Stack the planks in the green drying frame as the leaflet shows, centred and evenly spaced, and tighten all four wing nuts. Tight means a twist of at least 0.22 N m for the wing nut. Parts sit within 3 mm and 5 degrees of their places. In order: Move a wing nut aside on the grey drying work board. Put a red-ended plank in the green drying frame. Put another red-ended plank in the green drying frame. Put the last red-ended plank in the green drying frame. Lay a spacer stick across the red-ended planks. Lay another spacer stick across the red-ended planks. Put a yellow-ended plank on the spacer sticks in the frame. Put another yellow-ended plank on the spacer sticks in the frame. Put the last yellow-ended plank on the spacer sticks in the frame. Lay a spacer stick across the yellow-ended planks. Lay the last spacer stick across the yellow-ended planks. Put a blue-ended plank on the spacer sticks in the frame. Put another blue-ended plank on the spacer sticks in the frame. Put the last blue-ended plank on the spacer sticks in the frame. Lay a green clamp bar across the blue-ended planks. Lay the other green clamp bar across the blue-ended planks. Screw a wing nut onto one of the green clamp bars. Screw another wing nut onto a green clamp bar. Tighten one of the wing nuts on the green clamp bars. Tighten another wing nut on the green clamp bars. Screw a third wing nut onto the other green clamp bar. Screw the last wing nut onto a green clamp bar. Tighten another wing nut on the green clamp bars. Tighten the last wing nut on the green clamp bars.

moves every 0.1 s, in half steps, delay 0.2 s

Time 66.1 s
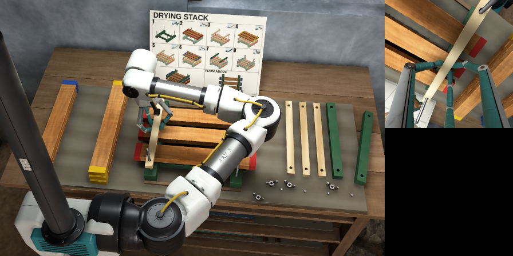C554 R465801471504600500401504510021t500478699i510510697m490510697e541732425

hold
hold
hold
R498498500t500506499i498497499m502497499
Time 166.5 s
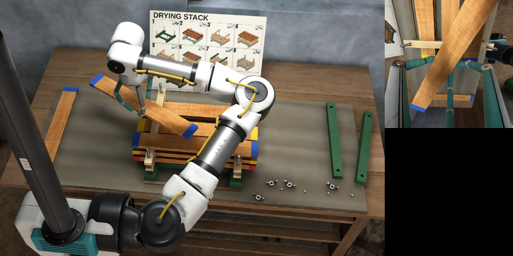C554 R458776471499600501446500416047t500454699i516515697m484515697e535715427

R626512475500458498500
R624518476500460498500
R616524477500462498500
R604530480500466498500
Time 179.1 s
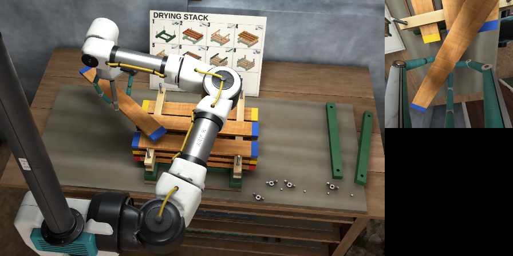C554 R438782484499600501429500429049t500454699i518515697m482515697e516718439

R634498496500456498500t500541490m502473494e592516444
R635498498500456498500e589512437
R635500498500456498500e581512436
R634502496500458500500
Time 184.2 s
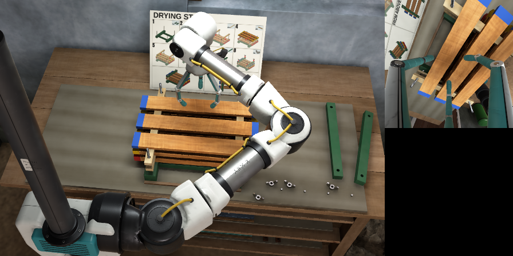C554 R503777483500600500490500401089t500449699i544526699m456526699e557723409

B518451501
B517455500
B514466500
B508482500
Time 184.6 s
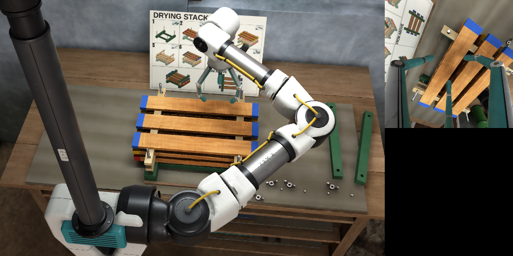C554 R523778488500600500490500401089t500449699i544526699m456526699e576723414

hold
hold
hold
hold
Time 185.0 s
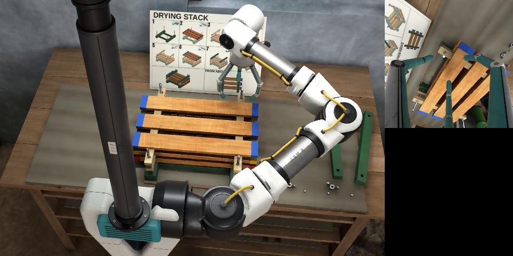C554 R535778491499600500490500401089t500449699i544526699m456526699e585723418

hold
hold
hold
hold
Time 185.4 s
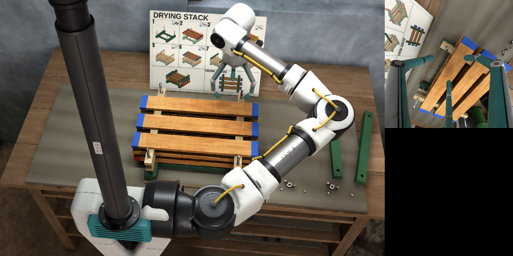C554 R531777491500600500490500401089t500449699i544526699m456526699e584723418

hold
hold
R517494492500502500500t500506500i495497500m505497500
R542492488500506500500t500511500i490494500m510494500
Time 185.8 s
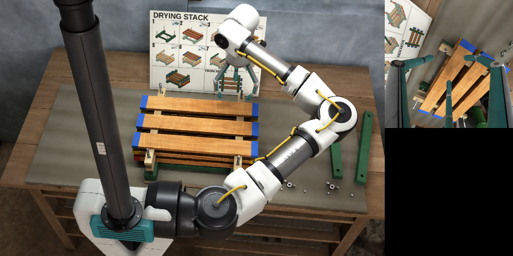C554 R533778491499600500490500401089t500449699i544526699m456526699e585723417

R573492480500522500500t500512500i490494500m510494500
R594492474500538500500t500505500i496498500m504498500
R613494471500550500500t500508499i490494499m510494499
R623494468500556498500t500502500i499499500m501499500e542506427
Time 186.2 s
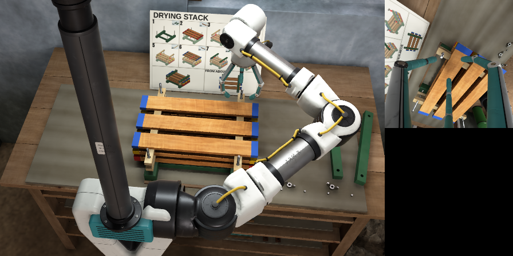C554 R539777489499600500485500401069t500459699i535521699m465521699e588723413

R628496467500560498500t500502500i498499500m502498500e538504428
R628496467500562498500t500512498i486492497m514492497e533506432
R627498469500562500500t500501501i499499501m501500501e529510437
R627500469498560500500t500505499i493496499m506497499e524510441
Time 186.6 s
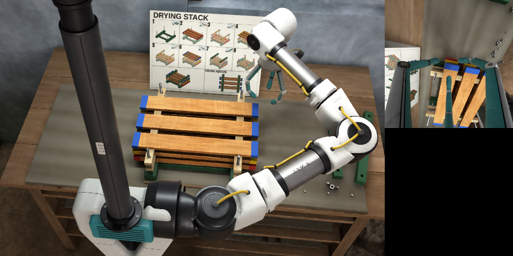C554 R560776484499600500454500411059t500464699i531518699m469518699e595724401

R627506469498560498500t500493502i508504502m492504502e519508450
R626512467498560498500i505503501
R624526466500560498500t500496501m495503501
R619540468500560498500
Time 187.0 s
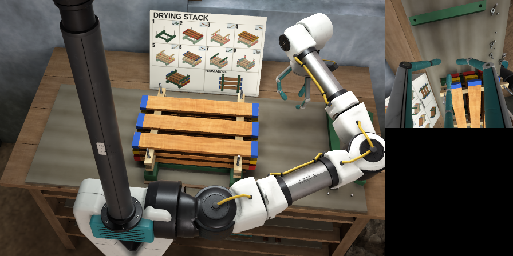C554 R583777479499600500425499434046t500469699i525514698m475515698e600726390

R611558473500560498500
R598574475500560498500
R579592481500560498500
R559602484500558498500
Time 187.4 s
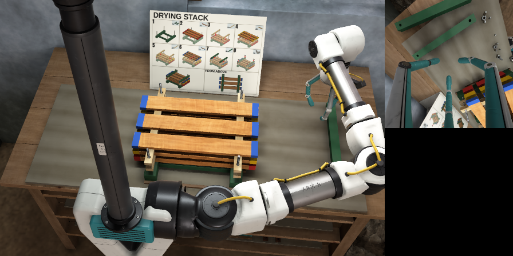C554 R605784473499600500406499466056t500465700i530517700m470517699e602729383

R536600489500548498500
R519588493500536498500
R507564495500522498500e500508500
R501544496
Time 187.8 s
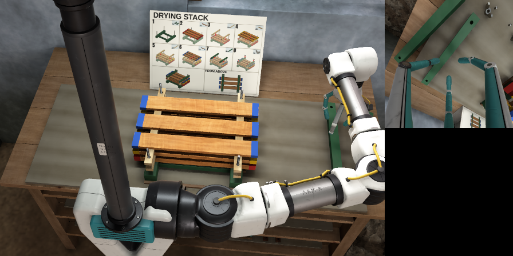C554 R617801471500600499400500501057t500465700i530517700m470517699e603733379

R498522498
R496508497
hold
hold
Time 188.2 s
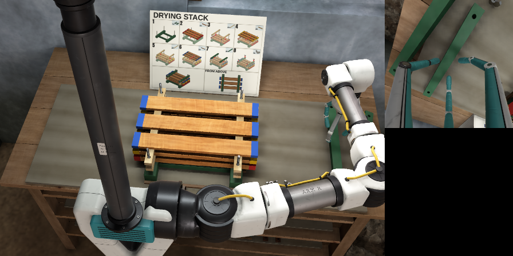C554 R619811470500600499401500511057t500465700i530517700m470517699e603734379

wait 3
R498506500
R498518500
R498528500
R498530498
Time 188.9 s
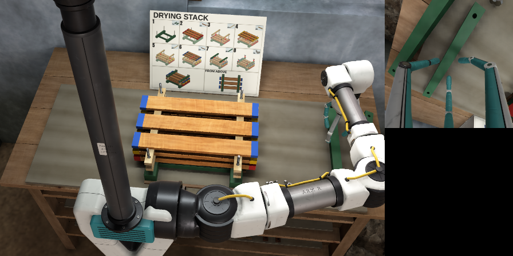C554 R619812470500600500401500511057t500465700i530517700m470517699e603734379

R498524498
R496516497
R496508497
hold
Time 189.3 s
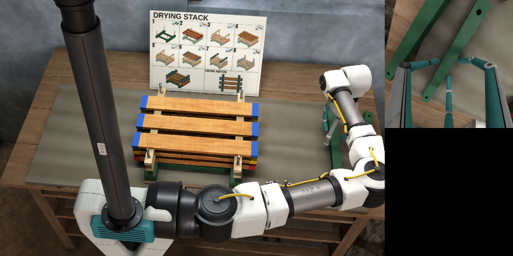C554 R619817470500600499401500511057t500465700i530517700m470517699e603736379

hold
hold
Rt500506500i495497500m505497500
Rt500511500i490494500m510494500
Rt500512500i489494500m510494500
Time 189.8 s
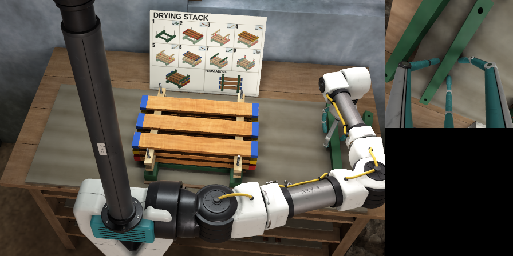C554 R619819470500600499401500511056t500465700i530517700m470517699e603736379

Rt500501500i499499500m501500500
Rt500503498i497497498m503498498
Rt500509496i492494496m508494496
Rt500512496i487492495m513492495
Rm510493497
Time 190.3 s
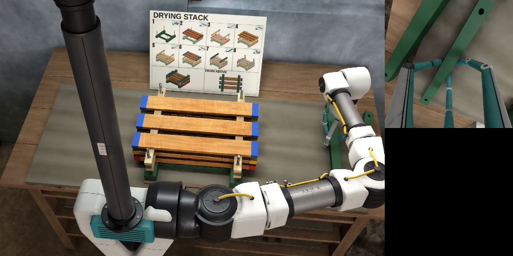C554 R619819470500600499401500511040t500473700i522514700m478514699e603736379

Rt500513497i492491497m508491498
Rt500514497i496491499m504491499
Rt500513497m504490498
Ri497490498m503490498
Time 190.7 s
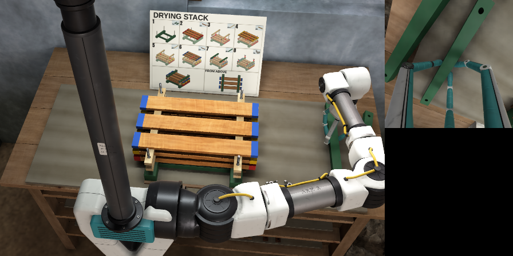C554 R619819470500600499401500511030t500474698i515512697m485513697e603736379

hold
hold
Rt500513497i498489498m503489498
hold
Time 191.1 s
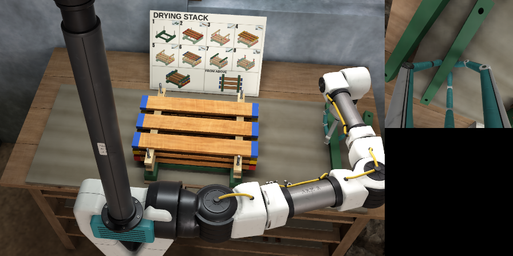C554 R619819470500600499401500511030t500474699i515512698m485512698e603736379

hold
R500494498i499490498m502490498
hold
Ri500490498m501490498
R496496499
Rm500489498
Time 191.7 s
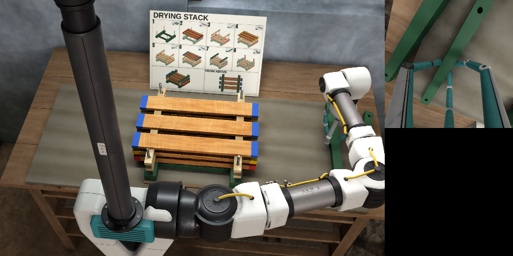C554 R619819470500600499401500511030t500473699i515511698m485511698e603736379

R496494499
R498480498
R496462497
R494436497
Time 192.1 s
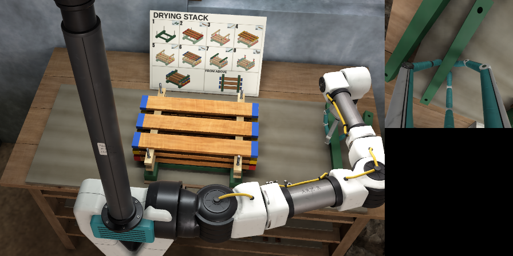C554 R619819470500600499401500511030t500473699i516510697m485510697e603736380

R488412496
R476390499t500515496i501490499
R460380499
R442380498
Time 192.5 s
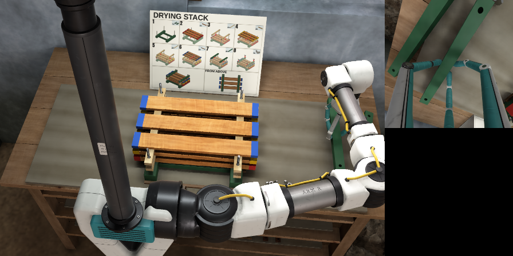C554 R618810470500600500401500511030t500473699i515510697m484510697e603734379

R424390498e497476508
R407404500e496474514
R393416500
R381434498
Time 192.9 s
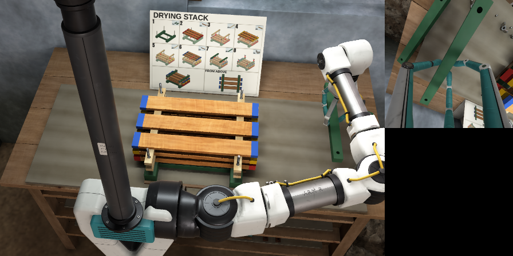C554 R610790470500600500401501511030t500472699i516510697m485510697e603731379

R375448499
R371462499
R367472498
R365482498e489488535
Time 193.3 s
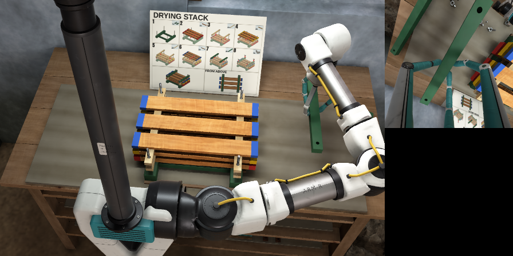C554 R590777471501600500401501511030t500472699i516510697m485510697e602727382

R365488498e487484539
R365492498
R365494498
R365496498
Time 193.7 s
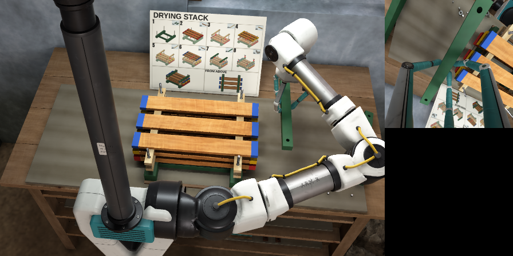C554 R567774471501600500401501511030t500472699i516510697m485510697e600725389

R365496498
R365496498e465482566
R365498500t500516495i500491499m499490499
R365496500
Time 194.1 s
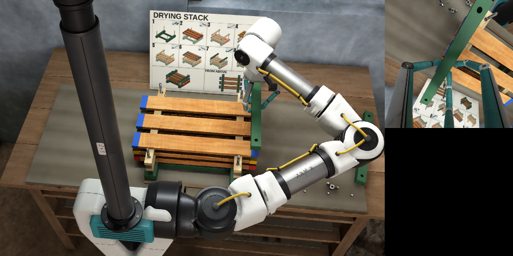C554 R543774471501600500401501511030t500472699i516510697m485510697e596722400

R365496498
R365496498
R365498498e437486574
R365496498e430480573
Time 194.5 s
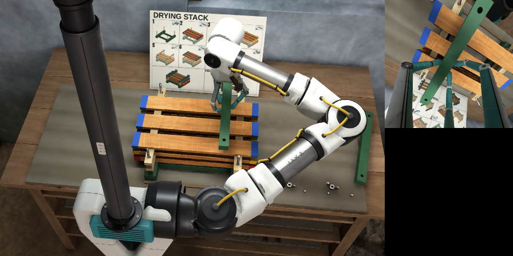C554 R519774471501600499401501511030t500473699i516510698m484510698e587719414

R365496498e424482572
R365498498e416486571
R367500498e414490567
R373500499e415490559
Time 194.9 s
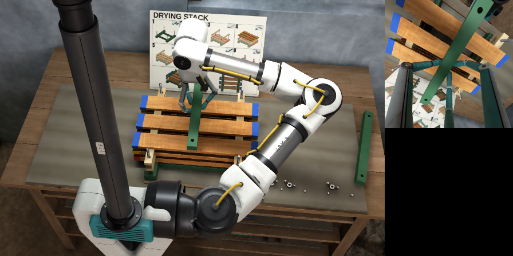C554 R496774471501600499401501511030t500473699i516510698m484510698e574715428

R383500496e416490551
R402500497e428494541
R420502497e441496530
R442504498
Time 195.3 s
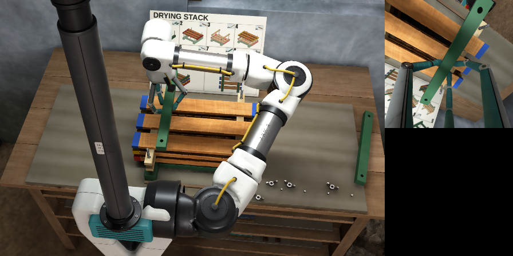C554 R473774471501600499401501511030t500473699i516510698m484510698e557713440

R460506499
R478504497
hold
hold
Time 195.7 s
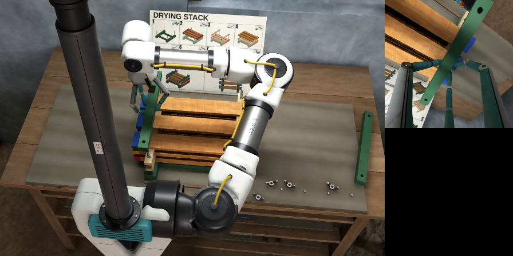C554 R461775471501600499401501511030t500473699i516510698m484510698e548712444

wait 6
R496498497
hold
hold
R500500498
R504502499
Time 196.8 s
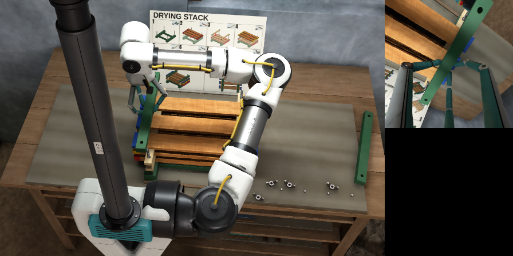C554 R460776471500600499401500511030t500473699i516510698m484510698e547712445

R508504497500502500500
R510502497
R510502497
R508502497
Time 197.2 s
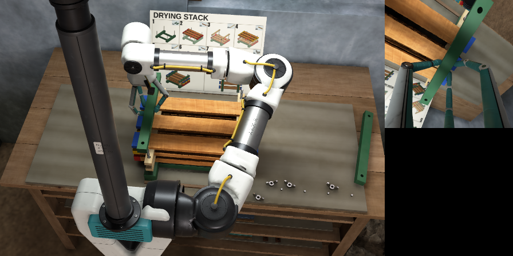C554 R462777471500600499401500511030t500473699i516510698m484510698e548713444

R508504497498500498500
R506506497
R504508499
R502508498
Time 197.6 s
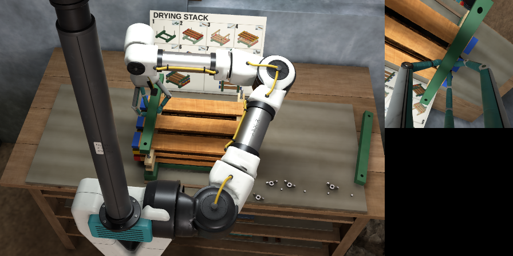C554 R464778471501600499401501511030t500473699i516510698m484510698e550713444

R500510498
R498510498
R498510498
R498510498
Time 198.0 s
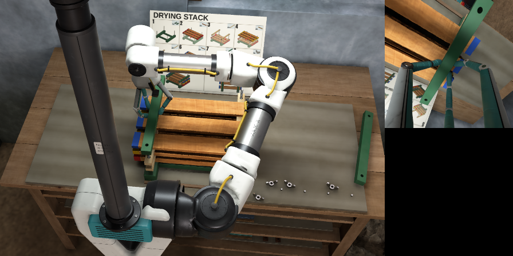C554 R464780471501600499401501511030t500473699i516510698m484510698e550714444

R498508498
hold
hold
hold
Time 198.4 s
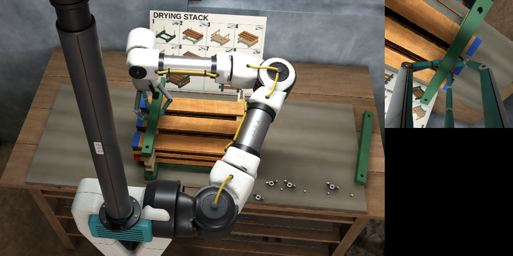C554 R464782471501600498401501511030t500473699i516510698m484510698e551716444

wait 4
R496508497
R496518497
R498526498
R498524498
R498520498
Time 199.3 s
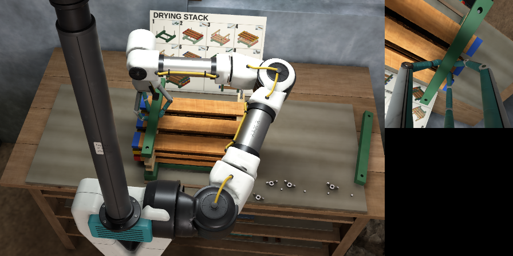C554 R464783471501600499401501512030t500473699i516510698m484510698e551717444

R498514498
hold
hold
R498500498t500512497i500494499m501494499
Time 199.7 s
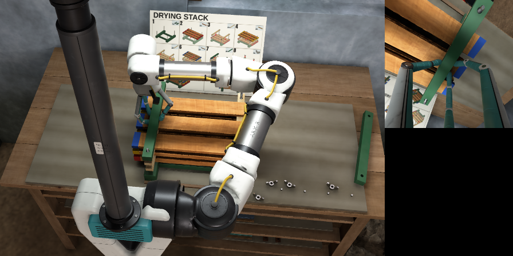C554 R464788471501600499401501512030t500473699i516510698m484510698e551719444

R498498498t500504499i500498500m500498500
Rt500499500i501500500m499500500
R496496497t500499500i502500500m498500500
R496484497t500498500i503500500m498500500
R502468498t500498500i503501500m497501500
R529458498502502500500t500494500i507503500m492503500
